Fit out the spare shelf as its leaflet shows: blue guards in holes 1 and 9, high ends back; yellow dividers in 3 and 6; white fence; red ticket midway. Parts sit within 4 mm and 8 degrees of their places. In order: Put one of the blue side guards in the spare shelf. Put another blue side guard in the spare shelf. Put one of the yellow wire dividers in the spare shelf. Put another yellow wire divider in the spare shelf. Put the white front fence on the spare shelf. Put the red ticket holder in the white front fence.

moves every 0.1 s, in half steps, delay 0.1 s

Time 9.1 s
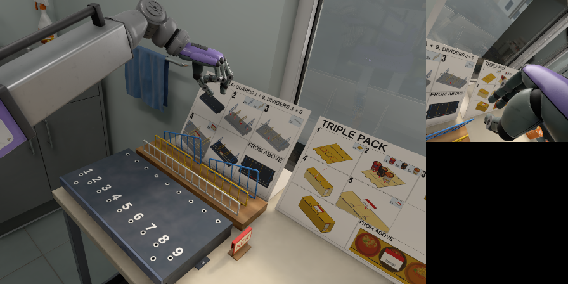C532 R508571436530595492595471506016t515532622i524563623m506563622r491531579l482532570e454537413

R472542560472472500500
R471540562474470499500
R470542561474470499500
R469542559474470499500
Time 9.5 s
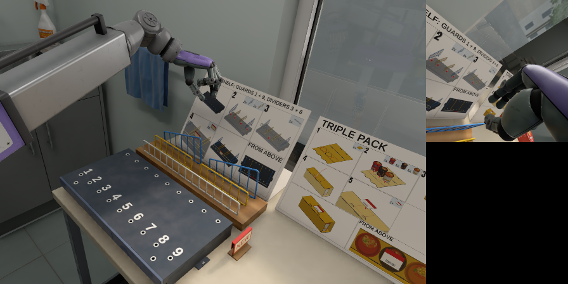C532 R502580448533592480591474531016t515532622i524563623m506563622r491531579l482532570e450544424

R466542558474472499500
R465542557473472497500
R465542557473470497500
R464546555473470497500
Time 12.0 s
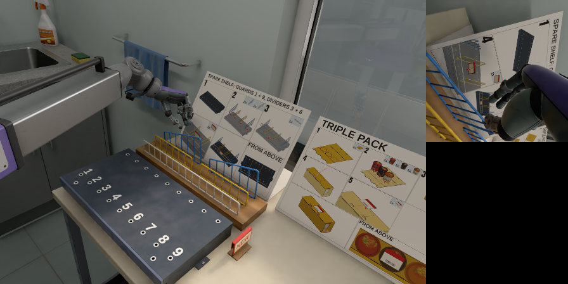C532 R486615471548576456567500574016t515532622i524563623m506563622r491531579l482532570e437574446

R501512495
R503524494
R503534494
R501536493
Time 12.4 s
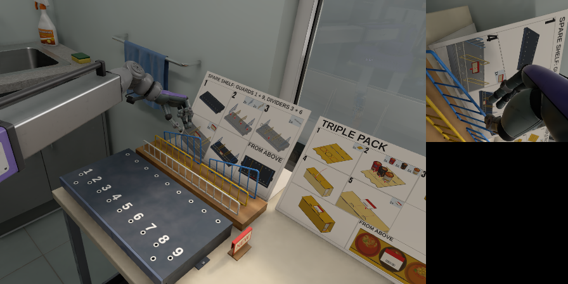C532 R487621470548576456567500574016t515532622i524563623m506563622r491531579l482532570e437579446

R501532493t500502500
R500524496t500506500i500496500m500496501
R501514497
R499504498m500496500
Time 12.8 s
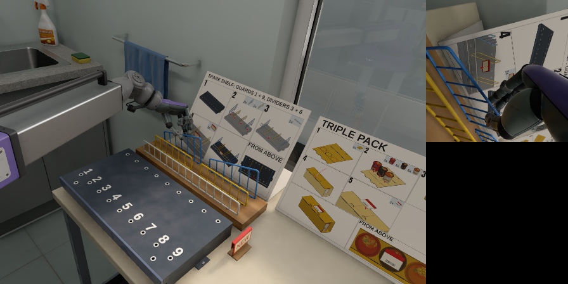C532 R487626470548576456567500574008t515537622i524560622m506560623r491531579l482532570e438584445

Rt500502500i500497500m500496500
Rt500503499i500499500m500497499r500500498l501500499
Rt500501500i500499500m500499500r500500499l500500501
Rt500504500i500497499m500496500l500500501
Rt500504500i500496499m500496500
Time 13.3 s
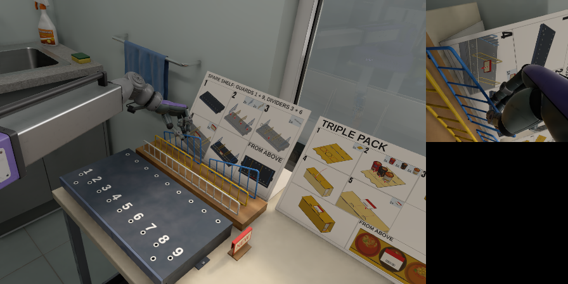C532 R487626470548576456567500574003t515539622i524558622m506557623r491532578l482532570e438584445

Rt500505500m500495500
Rt500500499i500498500m500499500
Rt500501499m500498499
Rt500505498m499497498r500499498l501500499
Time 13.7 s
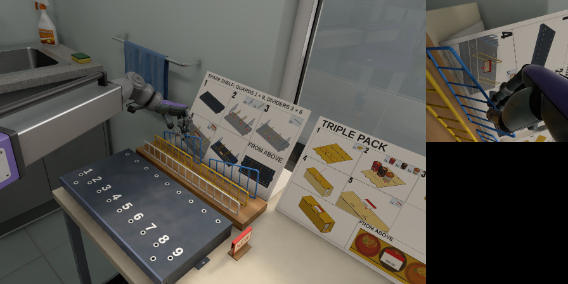C532 R487626470548576456567500574000t515540622i524554621m507554624r491532578l482532570e438584445

Rr500499496l501500497
hold
Rt500503499r500499496l501500498
Rm500497499r500499497l501500499
Rr500499497l501500499
hold
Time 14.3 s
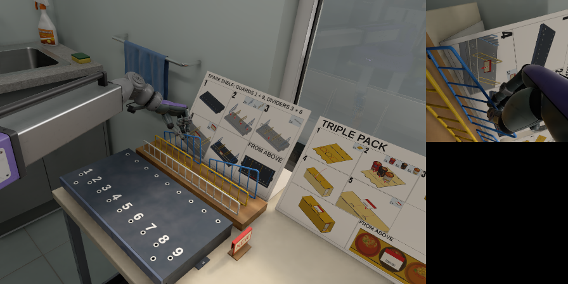C532 R487626470548576456567500574000t515542622i524554621m506554623r491530574l482531566e438584445

R501496497
R502492499
R503482501
R504472502
R505460501
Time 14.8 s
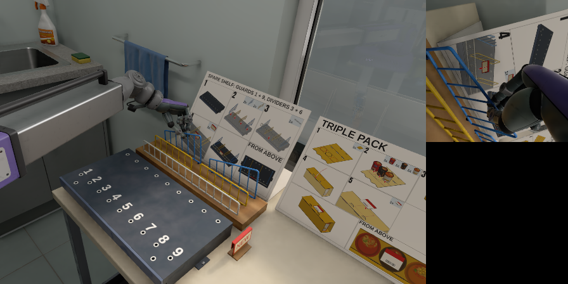C532 R487623470548576456567500574000t515542622i524554621m506554623r491530573l482531566e438581446

R504446500502498499500
R498432497501492502500
R493420492501484502500
R488420491501476502500
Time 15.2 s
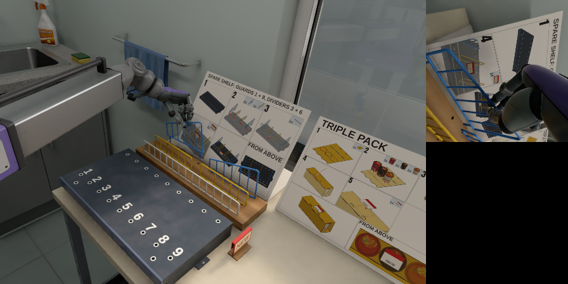C532 R487609470550577460562500579000t515542622i524555621m506553623r491530573l482531566e438571443

R484426488501468502500
R477438483500462504500
R470448480500460504500
R464456477500458504500
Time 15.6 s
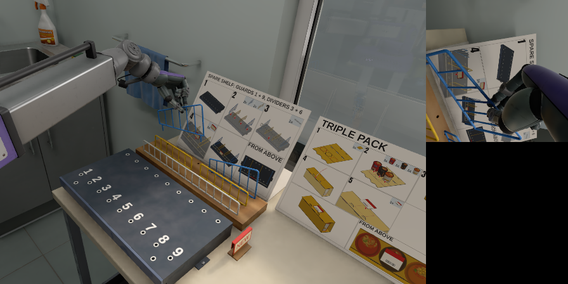C532 R482598468557578475539502592000t515542622i524555621m506553623r491530573l482531566e437559432

R457468476500460504500
R453478474500460504500
R447492472500460504500
R447500472500460504500
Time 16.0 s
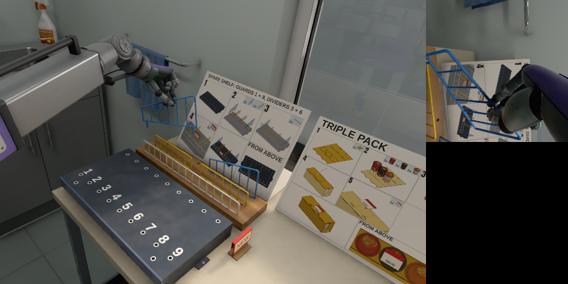C532 R474595465560579489515502599000t515542622i524555621m506553623r491530573l482531566e434555419

R446506471501460506500
R449510471501460506500
R449512471501460506500
R450512473500460504500
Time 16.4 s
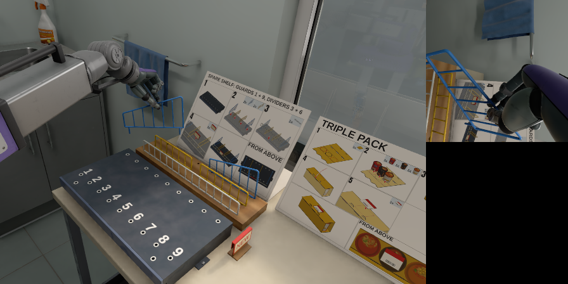C532 R462597459558581508483502599000t515542622i524555621m506553623r491530573l482531566e431556406

R450514473499460505500
R450514473499460507500
R449514471499458507500
R449514471501458506500
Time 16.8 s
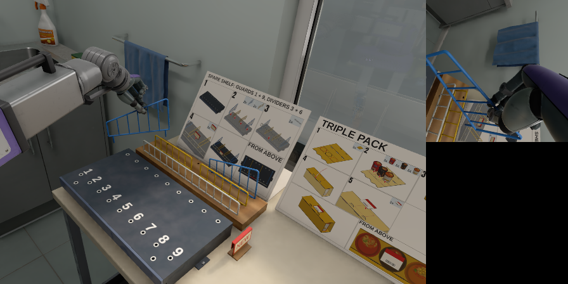C532 R453599456552583522460501591000t515542622i524555621m506553623r491530573l482531566e431558398

R450514473500460504500
R451516475499460505500
R450518473499460505500
R449522471499462507500
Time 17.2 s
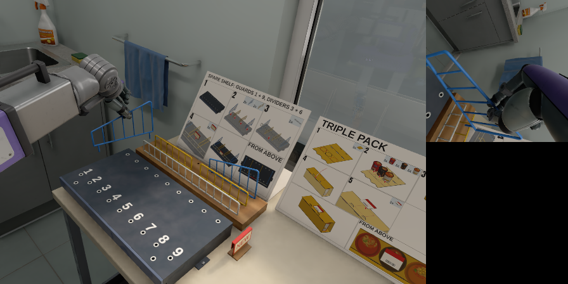C532 R443602451542584535436500577000t515542622i524555621m506553623r491530573l482531566e431561391

R447524472499468505500
R452526477499474505500
R459528480499484503500
R470528485499490503500
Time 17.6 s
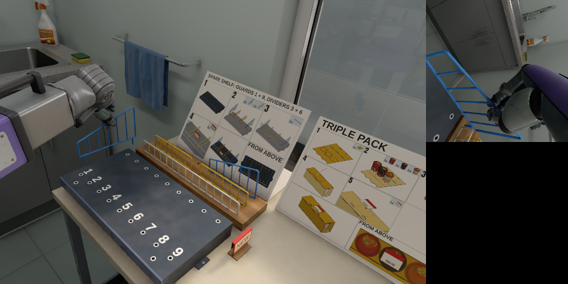C532 R432609447533585542423498564000t515542622i524555621m506553623r491530573l482531566e429565388

R482522489
R493516495
R498510497
R499506498
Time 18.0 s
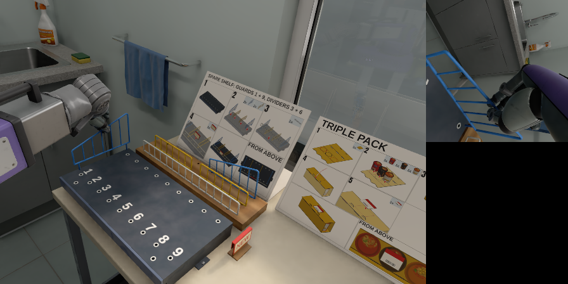C532 R430612446532585542422498562000t515542622i524555621m506553623r491530573l482531566e428569387

hold
hold
R501496497
hold
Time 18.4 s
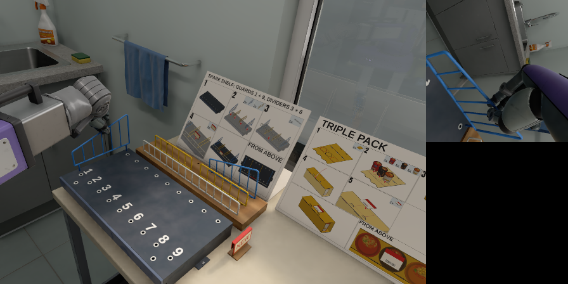C532 R430612446532585542422498562000t515542622i524555621m506553623r491530573l482531566e428569387

R501498497
R502502496
R502504496
R504506495500502500500
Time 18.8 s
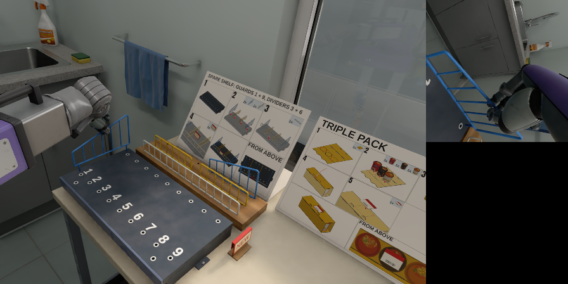C532 R431613446532585542422498563000t515542622i524555621m506553623r491530573l482531566e428570387

R503506494
R501504495
hold
hold
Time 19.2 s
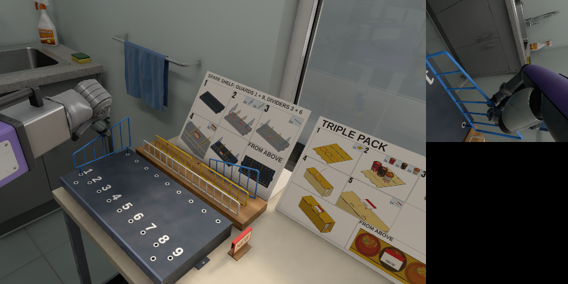C532 R431614445532585542422498563000t515542622i524555621m506553623r491530573l482531566e428571386

R501498497
hold
hold
R501500497
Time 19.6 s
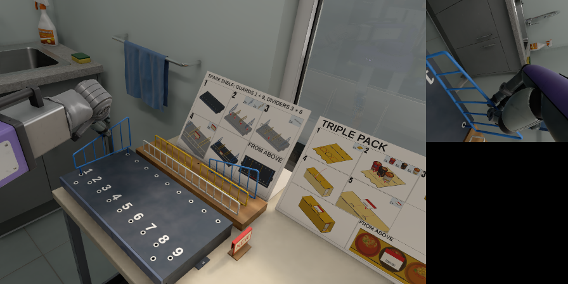C532 R431614445532585542422498563000t515542622i524555621m506553623r491530573l482531566e428571386

R501502497
R501506497
R501508497
hold
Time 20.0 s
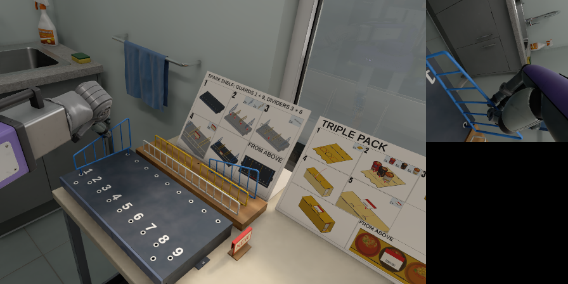C532 R431616445532585542422498563000t515542622i524554621m506553623r491530573l482531566e428572386

hold
Rt500503499
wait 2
R497498499500498500500
hold
R497498499500498500500
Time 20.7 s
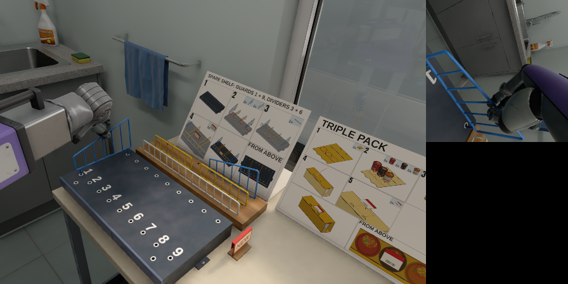C532 R431616445532585542422498562000t515543622i524554621m506552623r491530573l482531566e428572387

hold
hold
R501500497
R501504497
R502504499
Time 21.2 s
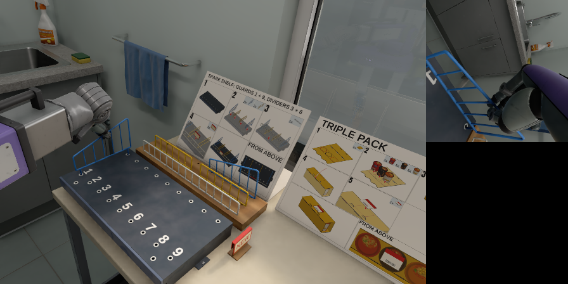C532 R431617445531585542422498562000t515543622i524554621m506552623r491530573l482531566e428572387

R502502499
hold
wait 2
R499496498
R499494498
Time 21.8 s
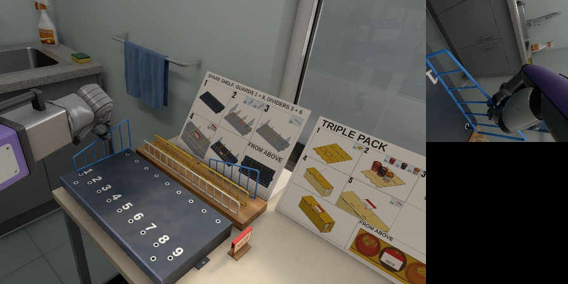C532 R431617446531585542422498562000t515543622i524554621m506552623r491530573l482531566e428573387

R499494498500498500500
R497496499
hold
hold
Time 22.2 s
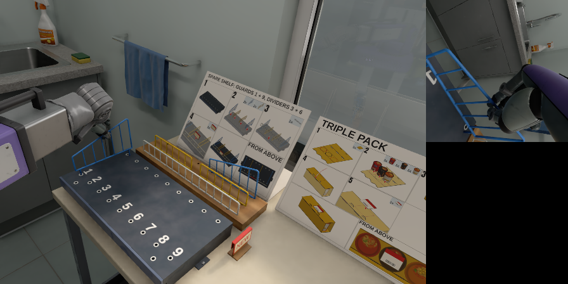C532 R430616446531585542421498561000t515543622i524554621m506552623r491530573l482531566e428572387

hold
R501502497
R501506497
R501506497
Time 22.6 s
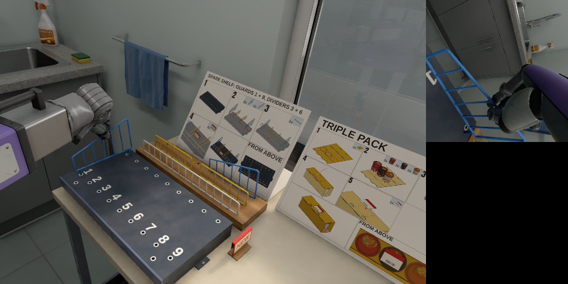C532 R431617446531585542421498561000t515543622i524554621m506552623r491530573l482531566e428573387

hold
R499500498
hold
hold
R501498497
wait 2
R501500497
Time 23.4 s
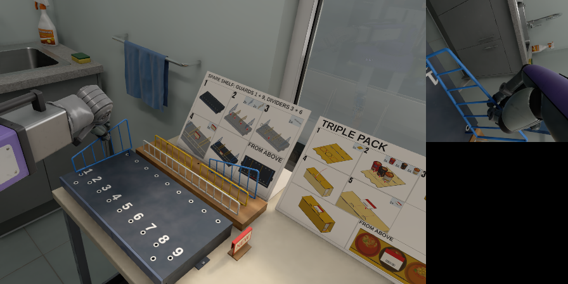C532 R430618446531585542421498561000t515543622i524554621m506552623r491530573l482531566e428574387

hold
hold
hold
R502492499
R502486499500498500500
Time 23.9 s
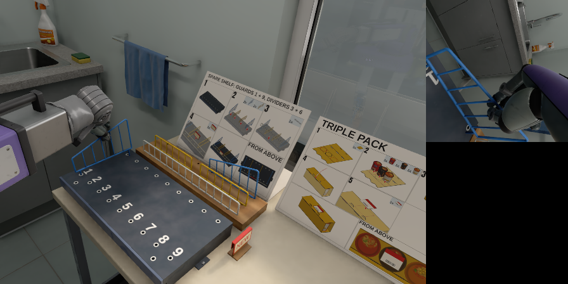C532 R431617446531585542421498561000t515543622i524554621m506552623r491530573l482531566e428573387

R499486498500496500500
R496492500502494499500
R494496501503492501500
R494498501501492502500
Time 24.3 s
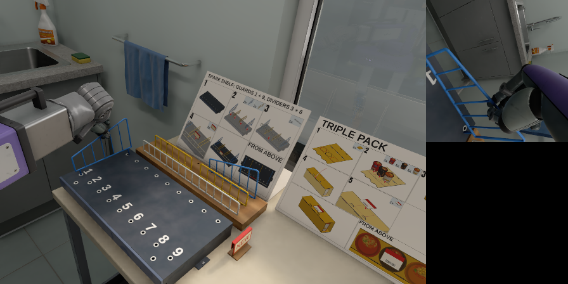C532 R430616446529585544418498558000t515543622i524554621m506552623r491530573l482531566e429572388

R497498499500494500500
hold
R499500498
R499504498
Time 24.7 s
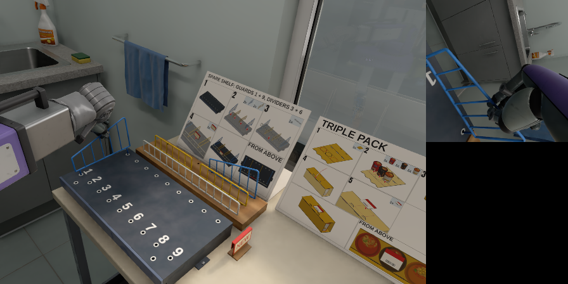C532 R429617447528585545417498556000t515543622i524554621m506552623r491530573l482531566e429573388

R501508497
R501506497
R501504497
hold
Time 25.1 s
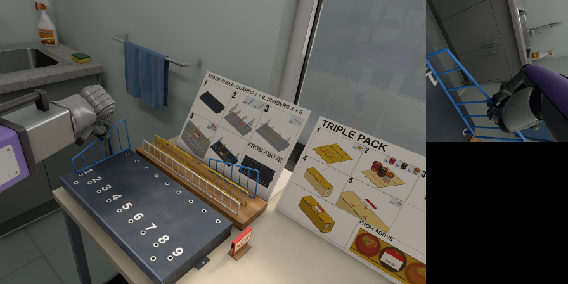C532 R429618447528585545417498556000t515543622i524554621m506552623r491530573l482531566e429574388

hold
hold
R503502498
R507510501
R509514500
